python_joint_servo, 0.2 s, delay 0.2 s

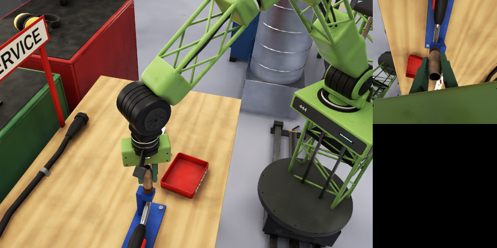R joints -2 41 87 0 52 116, 943 31 158, 0 -1 -100, 92 -39 0, 24. Torso joints 631. Camera 1187 523 841, -44 -61 -66, -83 56 4
arm.servo_j([-0.037, 0.724, 1.510, -0.006, 0.907, 2.017])
arm.gripper.move(0.024)
torso.move(0.631)

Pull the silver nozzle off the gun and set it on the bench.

arm.servo_j([-0.034, 0.680, 1.449, -0.004, 1.012, 2.011])
arm.gripper.move(0.000)
